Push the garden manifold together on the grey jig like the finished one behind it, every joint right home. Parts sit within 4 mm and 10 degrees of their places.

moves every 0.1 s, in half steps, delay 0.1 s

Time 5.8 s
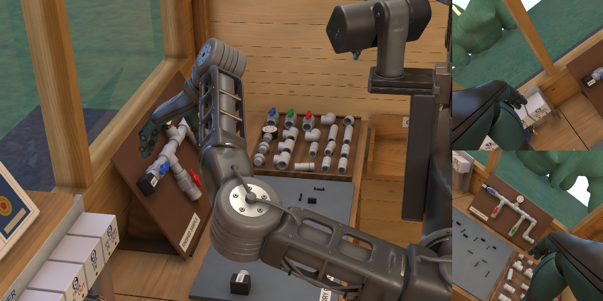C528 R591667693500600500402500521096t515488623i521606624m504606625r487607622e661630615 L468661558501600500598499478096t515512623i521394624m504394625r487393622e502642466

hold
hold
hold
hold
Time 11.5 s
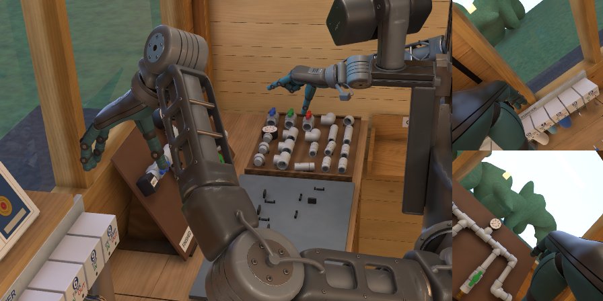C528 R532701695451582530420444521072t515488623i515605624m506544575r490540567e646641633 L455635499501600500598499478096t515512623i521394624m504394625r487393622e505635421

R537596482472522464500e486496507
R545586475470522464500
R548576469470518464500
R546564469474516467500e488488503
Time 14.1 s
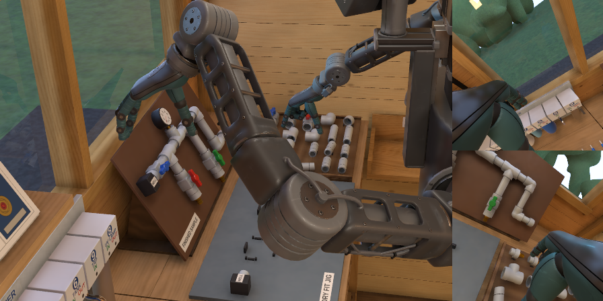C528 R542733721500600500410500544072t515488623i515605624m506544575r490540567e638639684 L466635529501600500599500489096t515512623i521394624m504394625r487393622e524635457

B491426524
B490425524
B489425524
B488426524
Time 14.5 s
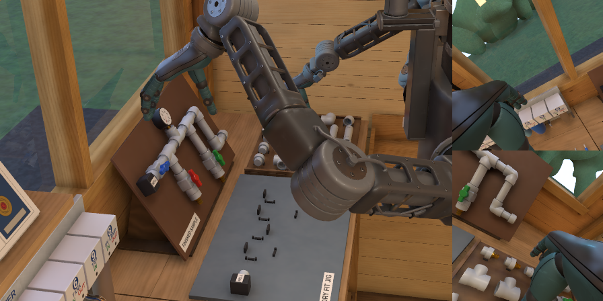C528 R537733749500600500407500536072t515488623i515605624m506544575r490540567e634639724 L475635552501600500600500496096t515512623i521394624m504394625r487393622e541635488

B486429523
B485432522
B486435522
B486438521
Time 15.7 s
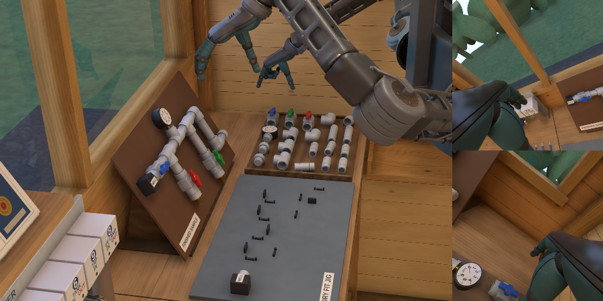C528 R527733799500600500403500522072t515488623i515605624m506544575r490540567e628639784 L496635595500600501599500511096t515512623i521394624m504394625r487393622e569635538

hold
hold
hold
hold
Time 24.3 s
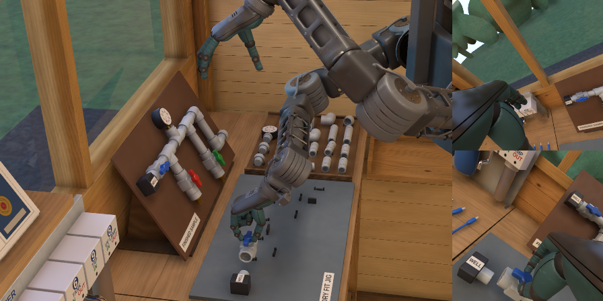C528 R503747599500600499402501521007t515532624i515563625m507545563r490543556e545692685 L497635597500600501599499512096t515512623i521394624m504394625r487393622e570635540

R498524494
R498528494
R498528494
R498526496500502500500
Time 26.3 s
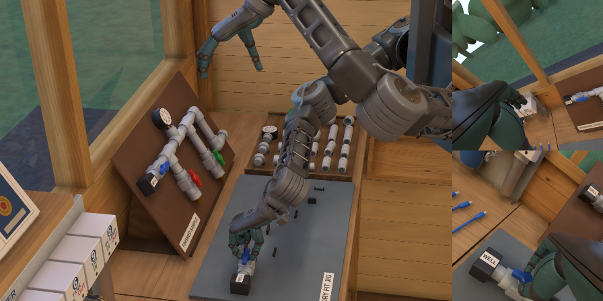C528 R501757594500600499402501521007t515532624i515563625m507545563r490543556e549695677 L497635597500600500599499512096t515512623i521394624m504394625r487393622e570635540

R500500494
R500500496
hold
hold
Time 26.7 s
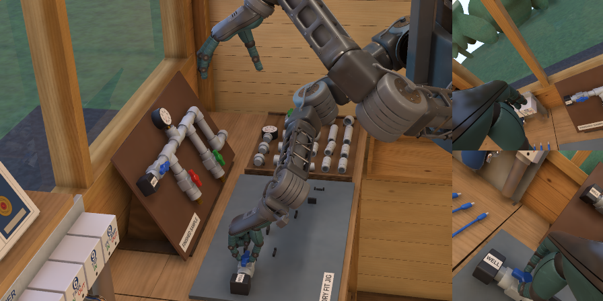C528 R501757593500600499402501521007t515532624i515563625m507545563r490543556e550695676 L497635597500600500599499512096t515512623i521394624m504394625r487393622e570635540

hold
Rt500507498i501493498
Rt499500500i500499500
Rt500498500i500502500
Rt500496500i500504500
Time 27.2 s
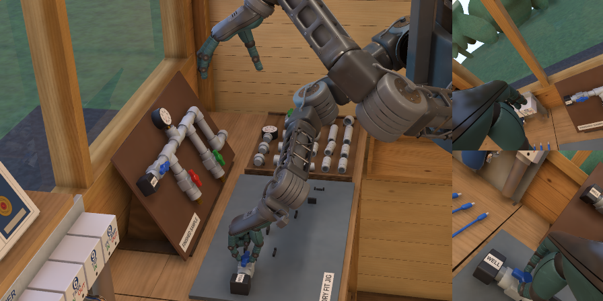C528 R501757593500600499402501521008t515531624i515564625m507545563r490543556e550695676 L497635597500600500599499512096t515512623i521394624m504394625r487393622e570635540

Rt500491500i500508500m500500502r500499502
Rm500500506r500499505
Ri500503500r500499506
Rm500500506r500499506
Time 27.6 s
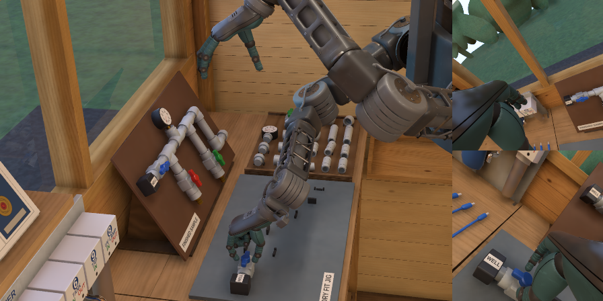C528 R501757593500600499402501521021t514523624i515572625m507545567r490542559e550695676 L497635597500600500599499512096t515512623i521394624m504394625r487393622e570635540

Rm500499505r500499505
R500498500r500499504
R500490500m500499503
R500476500e492484504
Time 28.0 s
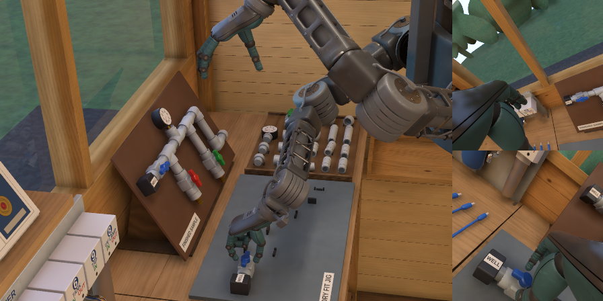C528 R501756593500600499402501521021t514522624i515572625m507544573r490540565e550694676 L497635597500600500599499512096t515512623i521394624m504394625r487393622e570635540

R500462504500498500500
R502448508500496500500
R512454527500488500500
R522474561500476500500
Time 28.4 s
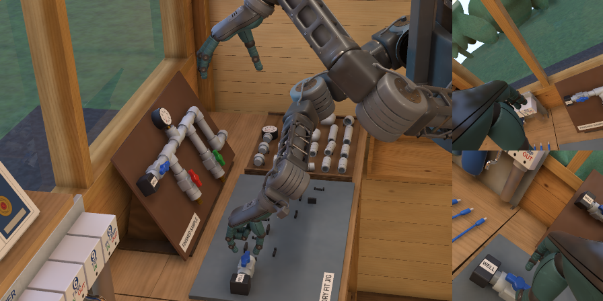C528 R502748594500600499402500519021t514521624i515572625m507543574r490540566e546691681 L497635597500600500599499512096t515512623i521394624m504394625r487393622e570635540

R529496588502466500500e466504628
R536502596502462498500e474500636
R536502594500462498500e486496633
R534500594500462498500
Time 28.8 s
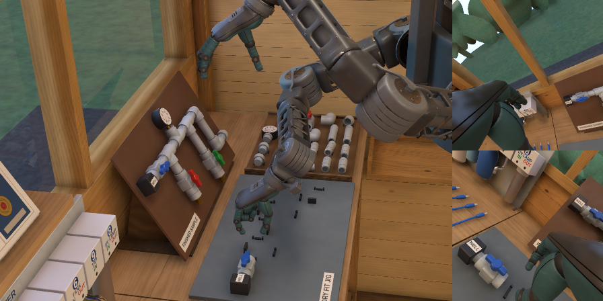C528 R507746609500600500400500498021t514521624i515572625m507543574r490540566e541691701 L497635597500600501599499512096t515512623i521394624m504394625r487393622e570635540

R534502596502462500500
R536502594502462500500
R536502594500462498500
R534500592500462498500e533474620
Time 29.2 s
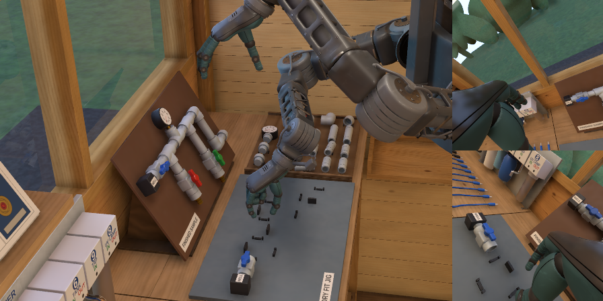C528 R515746631499600500405499468021t514521624i515572625m507543574r490540566e544689734 L497635597500600501599499512096t515512623i521394624m504394625r487393622e570635540

R534500594500462498500e543470616
R534500592500462498500e551466611
R534502594500462498500e560464607
R534502594500462500500
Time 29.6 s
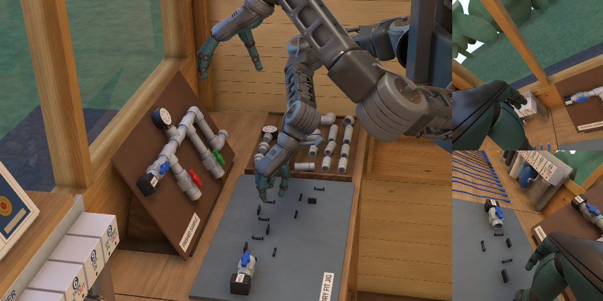C528 R522746650500600499417500444021t514521624i515572625m507543574r490540566e554683758 L497635597500600501599500512096t515512623i521394624m504394625r487393622e570635540

R534500594500462500500
R534500594502462498500
R534500594502462498500
R534500592500462500500
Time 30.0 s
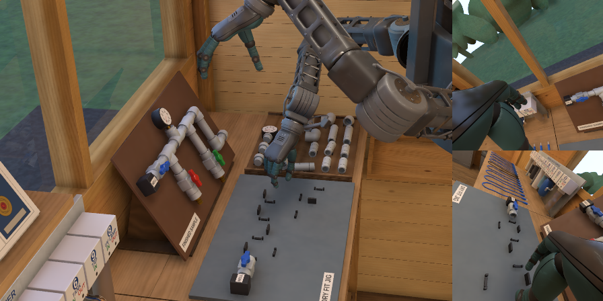C528 R528746670500600500436500423021t514521624i515572625m507543574r490540566e571675776 L497635597500600501599500512096t515512623i521394624m504394625r487393622e570635540

R536502594500462500500
R534500594500462500500
R532500594502462500500
R534500592502462500500
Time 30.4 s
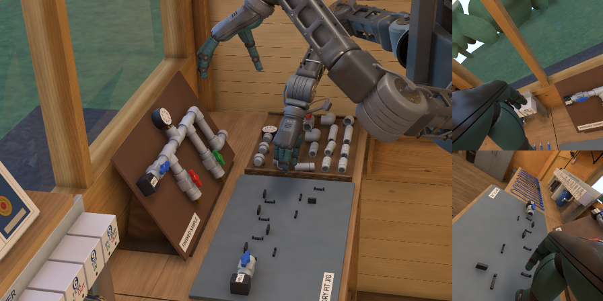C528 R535746689499600499458499409021t514521624i515572625m507543574r490540566e590669787 L497635597500600501599499512096t515512623i521394624m504394625r487393622e570635540

R534502592500460498500
R534506592500460498500
R531510586500462500500
R528518572500468500500
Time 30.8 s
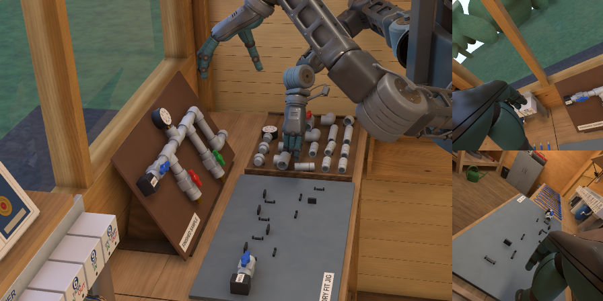C528 R542747708500600499484499401021t514521624i515572625m507543574r490540566e605665790 L497635597500600501599499512096t515512623i521394624m504394625r487393622e570635540

R521526553500476500500
R512532531502486500500
R505526516502494500500
R500514506
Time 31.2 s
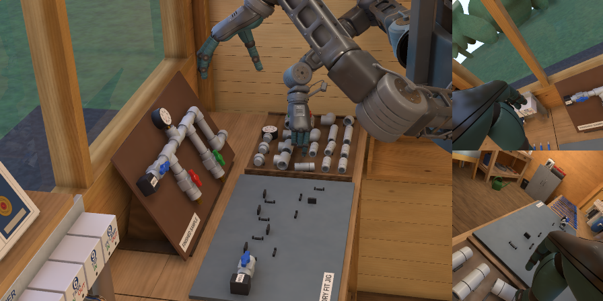C528 R546752718499600499498499400021t514521624i515572625m507543574r490540566e607665791 L497635597500600501599499512096t515512623i521394624m504394625r487393622e570635540

R500504502
hold
hold
R500510500500498500500
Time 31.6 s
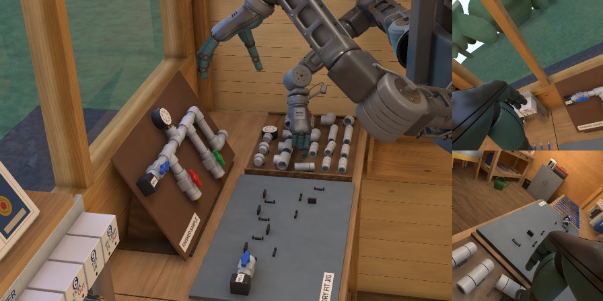C528 R546753719499600499498499400021t514521624i515572625m507543574r490540566e607665791 L497635597500600500599499512096t515512623i521394624m504394625r487393622e570635540

R500522502500496500500
R500532502500496498500
R500536502500496498500
R500536500
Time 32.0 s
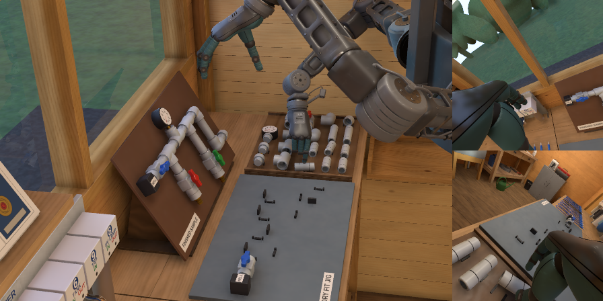C528 R546758719500600499501499400021t514521624i515572625m507543574r490540566e605666790 L497635597500600500599499512096t515512623i521394624m504394625r487393622e570635540

R500532500
R500522500
R500516500
hold
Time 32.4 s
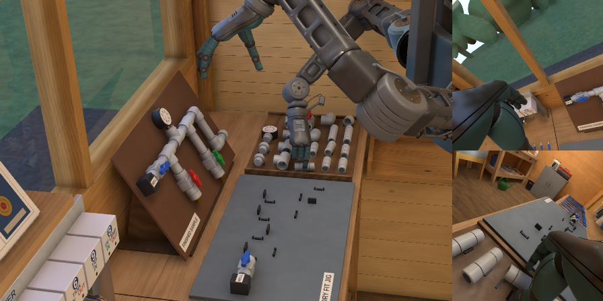C528 R546763719500600499501499400021t514521624i515572625m507543574r490540566e602667790 L497635597500600500599499512096t515512623i521394624m504394625r487393622e570635540

hold
Ri500501500
hold
Rt501506500i500495500
Rt501502500i500499500
Rt501506499i501494499m500500499r500500499
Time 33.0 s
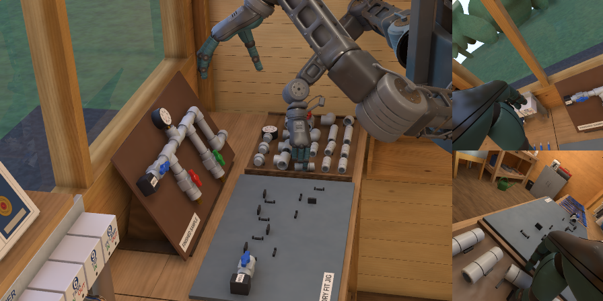C528 R546764719500600499501499400017t515525624i515570625m507543574r490540566e601668790 L497635597500600500599499512096t515512623i521394624m504394625r487393622e570635540

R500502502t501511497i501488497m500500497r500500497
Rt501515496i502485496m500500497
Rm500500497r500500497
R500496500m500500497r500500497
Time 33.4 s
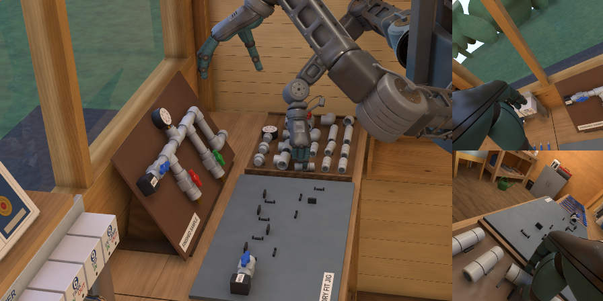C528 R546764719500600499501499400007t516531623i516563624m507543571r490540563e601668790 L497635597500600500599499512096t515512623i521394624m504394625r487393622e570635540

R500484500t501510498i501490498m500500497
R500468498m500500497r500501497
R498446496t501511497i501489497m500500497
R495432488500502500500t501512497i501488497m500500497r500501497
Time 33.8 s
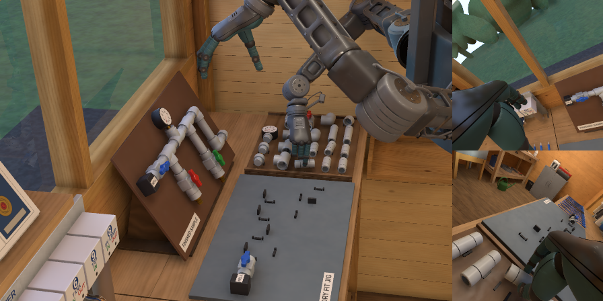C528 R546758719500600499501499400007t516531623i516563624m507543567r490541559e604666790 L497635597500600501599499512096t515512623i521394624m504394625r487393622e570635540

R484432461500508500500
R472444430500512500500t501513496i502487496m500501498r500501498
R464464406500516500500
R460482398500522500500e419512483
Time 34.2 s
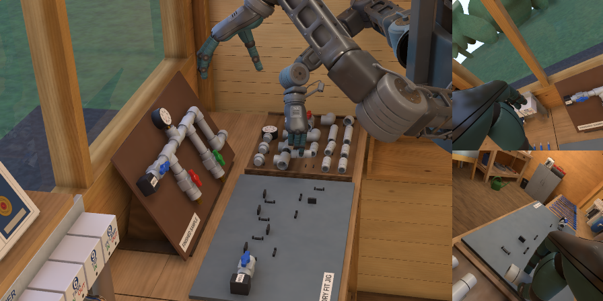C528 R542747709500600500496500400007t516531623i516563625m507544564r490542557e603666790 L497635597500600500599499512096t515512623i521394624m504394625r487393622e570635540

R460494396500528500500t501514497i502486496m500501499r500501499
R458498396500532502500
R462502394498534500500
R460500394498538500500
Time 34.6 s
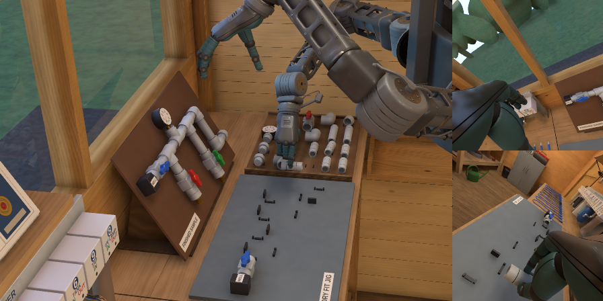C528 R533746685500600500473500404007t515532624i516562625m507545563r490543556e580669782 L497635597501600500599499512096t515512623i521394624m504394625r487393622e570635540

R460500396500542500500
R460500398500546500500
R458500396498550500500
R458500396498554502500e417534411
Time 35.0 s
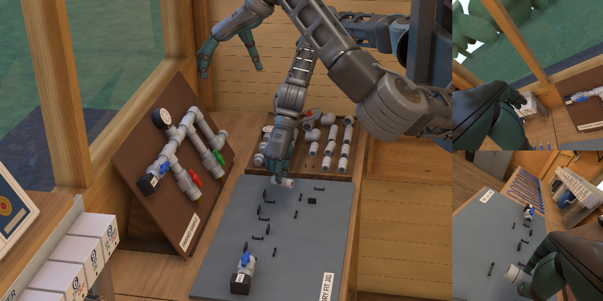C528 R526746666501600500449501414007t515532624i516563625m507545563r490543556e566673773 L497635597500600500599499512096t515512623i521394624m504394625r487393622e570635540

R458500394500556502500
R458500396500560502500
R460500396498562500500t501513496i501487496
R460500398498564500500
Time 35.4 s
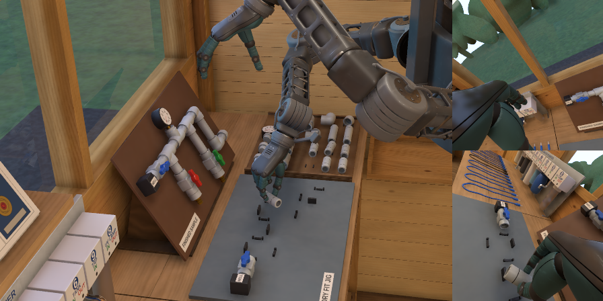C528 R516746642501600499416500446007t515532624i516563625m507545563r490543556e547684746 L497635597501600500599499512096t515512623i521394624m504394625r487393622e570635540

R460502400500564502500e455532358
R462508404502566502500e467524352
R465518412500566502500
R469532422500564500500t502512496i502488496
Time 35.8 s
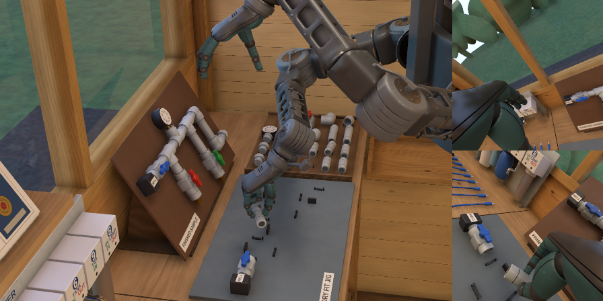C528 R508747621500600499401500489007t515532624i515563625m507545563r490543556e540690716 L497635597501600500599499512096t515512623i521394624m504394625r487393622e570635540

R479546443500556500500
R486550465500544500500
R493546486500526500500t501514496i502487496
R498534496t501515495i502485495
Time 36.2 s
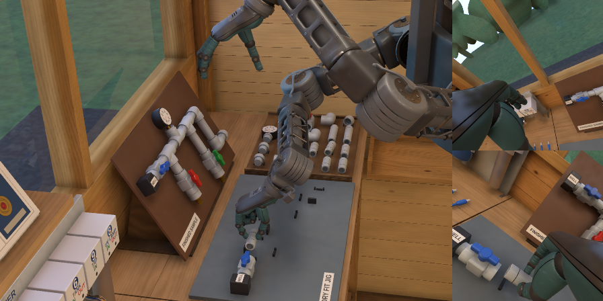C528 R505756613501600499402501520007t516531624i515562625m507545563r490543556e543695700 L497635597501600500599499512096t515512623i521394624m504394625r487393622e570635540

R498518500
Re498496498
hold
hold
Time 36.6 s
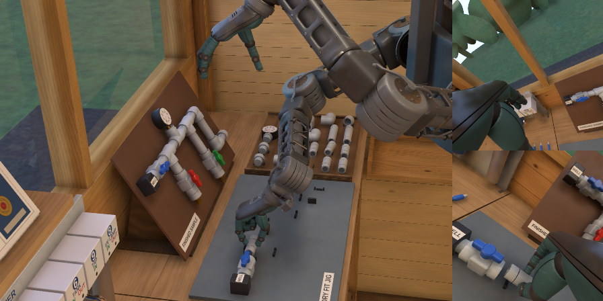C528 R505759613501600499402501521007t516532624i515562625m507545563r490543556e544697698 L497635597500600500599499512096t515512623i521394624m504394625r487393622e570635540

R498506496
R498512492
R498516492500498502500
R500516494
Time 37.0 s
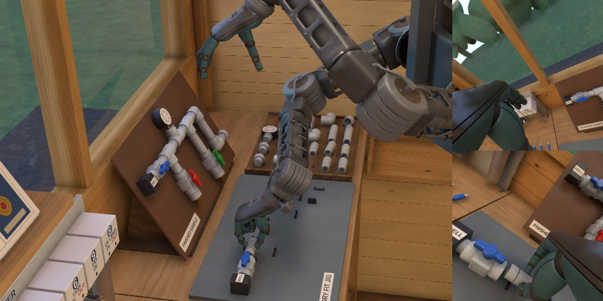C528 R505760612501600499402501521007t516532624i515562625m507545563r490543556e544697697 L497635597500600500599499512096t515512623i521394624m504394625r487393622e570635540

R500514498
R502510500
hold
R500502500
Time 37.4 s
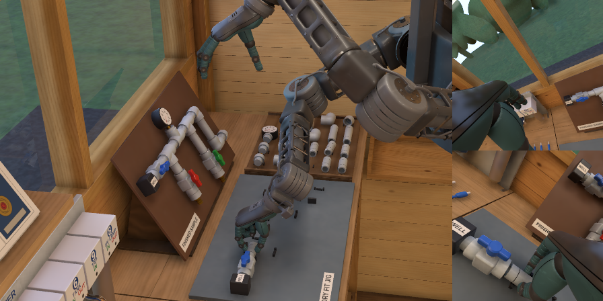C528 R505763611500600499402500520007t515532624i515562625m507545563r490543556e545698696 L497635597500600501599499512096t515512623i521394624m504394625r487393622e570635540

hold
hold
hold
R500500496
R499498490
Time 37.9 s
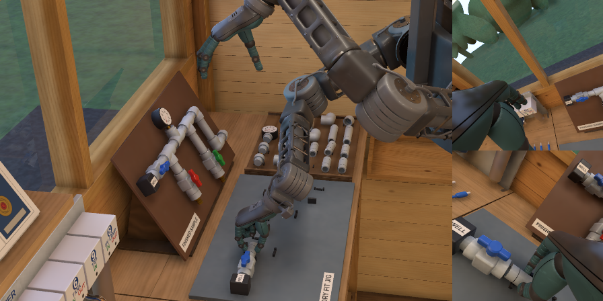C528 R504763611500600499402500520007t515532624i515562625m507545563r490543556e545698696 L497635597500600501599499512096t515512623i521394624m504394625r487393622e570635540

R499498488
R497500488
R495500490
R497500488
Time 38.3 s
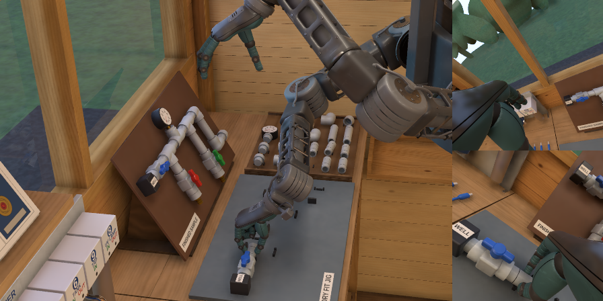C528 R504763609500600499402500520007t515532624i515562625m507545563r490543556e545698694 L497635597500600500599499512096t515512623i521394624m504394625r487393622e570635540

R497500488
R497500490
R498500492
R498500494
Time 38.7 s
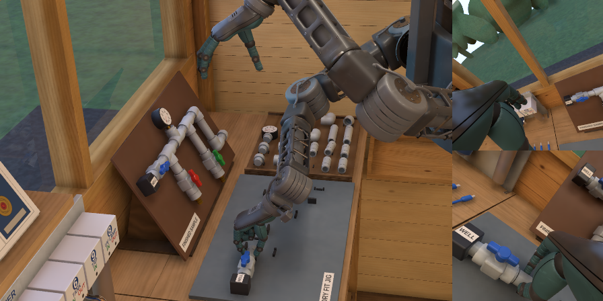C528 R504763607500600499402500520007t515532624i515562625m507545563r490543556e546698691 L497635597500600500599499512096t515512623i521394624m504394625r487393622e570635540

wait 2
Rt501512496i502488496
Rt501505499i501495499
Rt500499500i500501500
Rt500497500i500503500
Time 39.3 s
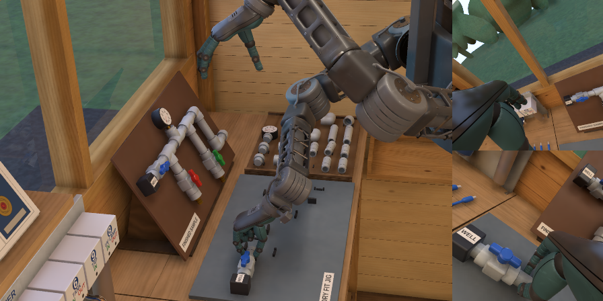C528 R503763606500600499402500520008t515531624i515563625m507545563r490543556e546698691 L497635597500600501599499512096t515512623i521394624m504394625r487393622e570635540

Rt500495500i500505500
R500500500t501487500i500513500m500501503r500498504
Ri500510500m500498507r500497506
Rt500493500m500498508r500497507
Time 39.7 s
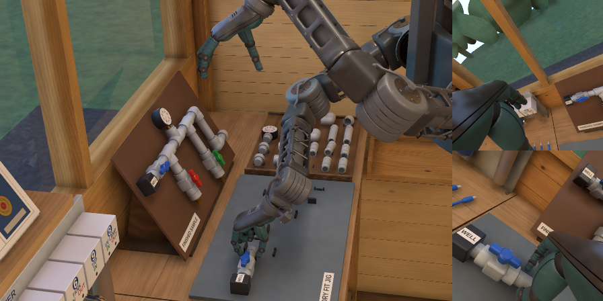C528 R503763606500600499402500520025t515519624i515575625m507545566r490541559e546698691 L497635597500600500599499512096t515512623i521394624m504394625r487393622e570635540

Rm499499507r500499506
hold
Rm500500502
R500498500m500500501r500500501
R500496500m500500501
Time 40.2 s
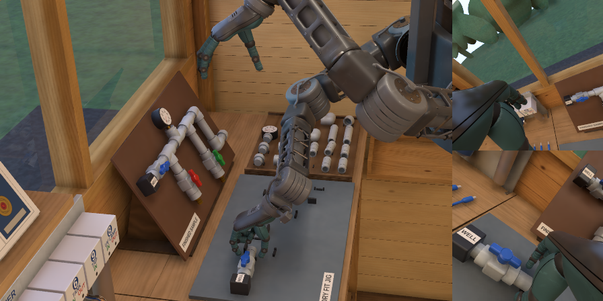C528 R503763606500600499402500520027t515517624i515576625m506543573r490540565e546698691 L497635597500600500599499512096t515512623i521394624m504394625r487393622e570635540

R500484500
R500470500502498500500
R500450504502490500500e485476519
R503436514500480500500e476466539
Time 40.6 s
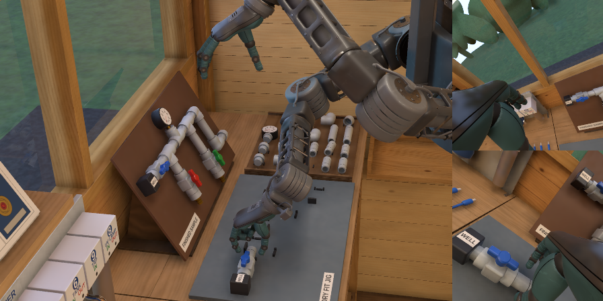C528 R503758606500600500402500519027t515517624i515576625m506543574r490540566e544696692 L497635597500600500599499512096t515512623i521394624m504394625r487393622e570635540

R509436546500464500500e471466588
R517448577500448498500e476468632
R524470603500440498500e491474659
R527486611500438498500e510474664
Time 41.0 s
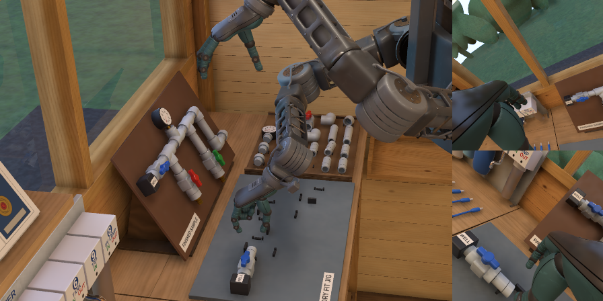C528 R505747615500600500400500496027t515517624i515576625m506543574r490540566e540690707 L497635597500600500599499512096t515512623i521394624m504394625r487393622e570635540

R529500612502438498500e526474659
R527502613502438500500e539470652
R527500613500438500500e553466643
R527500613500438498500e562458631
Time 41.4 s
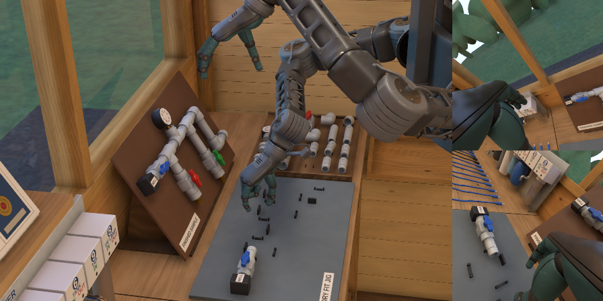C528 R511746640499600500414499448027t515517624i515576625m506543574r490540566e547683747 L497635597500600501599500512096t515512623i521394624m504394625r487393622e570635540

R525502613500436498500
R525502613500438498500
R522500605500442498500e565448580
R520500595500448498500
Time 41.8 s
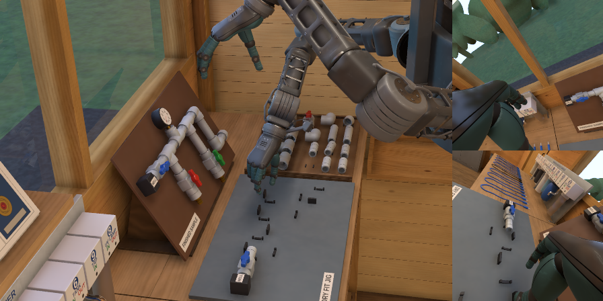C528 R516746661500600500441499419027t515517624i515576625m506543574r490540566e558676765 L497635597500600501599500512096t515512623i521394624m504394625r487393622e570635540

R517500591502450498500
R520504593502450498500
R520502593500446500500
R524502601500442500500
